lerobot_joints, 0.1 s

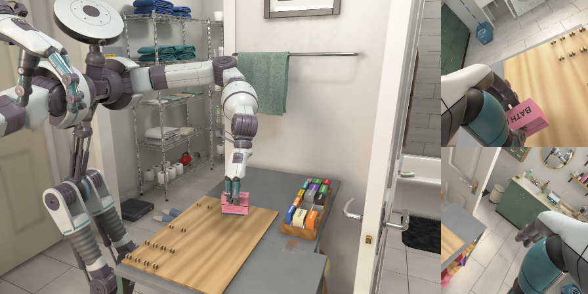R joints 3 77 65 119 90 -107 19, 405 -562 1389, 0 0 -100, 100 0 0, 119, tips 21 -14 152, 30 130 154, 6 130 155. L joints 114 25 -115 96 105 -42 -21, 658 -61 982, -2 17 -99, -12 98 17, 34, tips 21 -31 153, 34 -85 154, 9 -85 154. Torso joints 525. Base. Camera 952 -1081 1490, -31 90 -29, 95 32 -1
{"right_j1.pos": 3.3, "right_j2.pos": 77.4, "right_j3.pos": 65.2, "right_j4.pos": 119.3, "right_j5.pos": 90.2, "right_j6.pos": -106.7, "right_j7.pos": 18.7, "right_grip.pos": 100, "right_thumb_x.pos": 21.3, "right_thumb_y.pos": -13.6, "right_thumb_z.pos": 151.9, "right_index_x.pos": 30.0, "right_index_y.pos": 129.6, "right_index_z.pos": 153.6, "right_middle_x.pos": 5.7, "right_middle_y.pos": 130.2, "right_middle_z.pos": 154.5, "left_j1.pos": 114.1, "left_j2.pos": 25.1, "left_j3.pos": -114.6, "left_j4.pos": 95.8, "left_j5.pos": 105.3, "left_j6.pos": -42.2, "left_j7.pos": -21.0, "left_grip.pos": 29, "left_thumb_x.pos": 21.0, "left_thumb_y.pos": -30.9, "left_thumb_z.pos": 152.8, "left_index_x.pos": 33.6, "left_index_y.pos": -85.3, "left_index_z.pos": 154.2, "left_middle_x.pos": 9.0, "left_middle_y.pos": -85.5, "left_middle_z.pos": 154.4, "t1.pos": 524.7, "forward.pos": 0.0, "left.pos": 0.0, "turn_left.pos": 0.0}

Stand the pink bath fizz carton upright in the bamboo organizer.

{"right_j1.pos": 3.3, "right_j2.pos": 77.4, "right_j3.pos": 65.2, "right_j4.pos": 119.3, "right_j5.pos": 90.2, "right_j6.pos": -106.7, "right_j7.pos": 18.7, "right_grip.pos": 100, "right_thumb_x.pos": 21.2, "right_thumb_y.pos": -13.5, "right_thumb_z.pos": 151.9, "right_index_x.pos": 30.0, "right_index_y.pos": 129.5, "right_index_z.pos": 153.6, "right_middle_x.pos": 5.7, "right_middle_y.pos": 130.2, "right_middle_z.pos": 154.5, "left_j1.pos": 117.0, "left_j2.pos": 25.6, "left_j3.pos": -118.1, "left_j4.pos": 93.3, "left_j5.pos": 101.5, "left_j6.pos": -40.6, "left_j7.pos": -7.2, "left_grip.pos": 16, "left_thumb_x.pos": 22.4, "left_thumb_y.pos": -46.9, "left_thumb_z.pos": 149.0, "left_index_x.pos": 32.6, "left_index_y.pos": -76.6, "left_index_z.pos": 152.3, "left_middle_x.pos": 8.2, "left_middle_y.pos": -77.4, "left_middle_z.pos": 151.2, "t1.pos": 525.2, "forward.pos": 0.0, "left.pos": 0.0, "turn_left.pos": 0.0}
